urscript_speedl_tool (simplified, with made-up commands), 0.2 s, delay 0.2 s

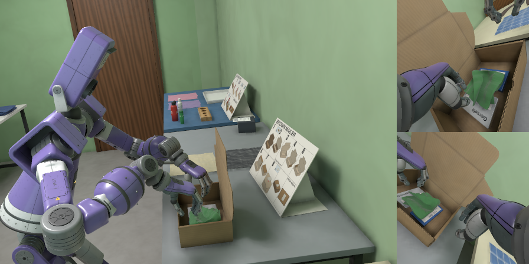R -92 616 1010, 8 100 3, 96 -9 27, 24, tips 15 27 124, 21 67 126, 4 66 125, -12 67 122. L -59 686 1245, 12 99 -8, -85 15 51, 22, tips 15 -28 124, 21 -65 125, 4 -65 125, -13 -66 122. Base. Camera 779, -3 33 95, 100 9 0

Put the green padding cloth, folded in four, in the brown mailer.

right: speedl(in_tool([0.000, 0.000, 0.000, 0.00, 0.00, 0.00]), a=5)
right: rq_move(191)
right: set_thumb([0.000, 0.000, 0.000])
right: set_index([0.000, 0.000, 0.000])
right: set_middle([0.000, 0.000, 0.000])
right: set_ring([0.000, 0.000, 0.000])
left: speedl(in_tool([0.001, 0.005, 0.011, -0.14, -0.02, -0.60]), a=5)
left: rq_move(197)
left: set_thumb([0.000, 0.000, 0.000])
left: set_index([0.000, 0.000, 0.000])
left: set_middle([0.000, 0.000, 0.000])
left: set_ring([0.000, 0.000, 0.000])
set_base([0.000, 0.000, 0.00])
